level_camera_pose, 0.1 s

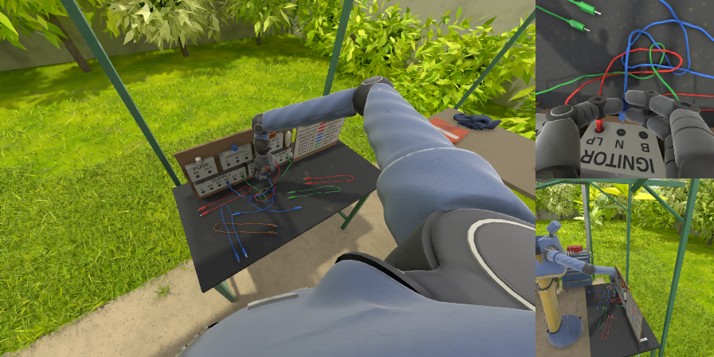R -17 797 714, 5 100 8, -86 8 -51, 2, tips 0 -14 159, 15 9 160, -15 11 161. Base. Head -23 49. Camera 909, 0 76 65, 100 0 0
R496699429505600508414508449002t500500500i500500500m500500500 B500500500 E500500

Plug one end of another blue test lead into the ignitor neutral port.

R493704433505599509415509449000t500514491i500489494m500487493
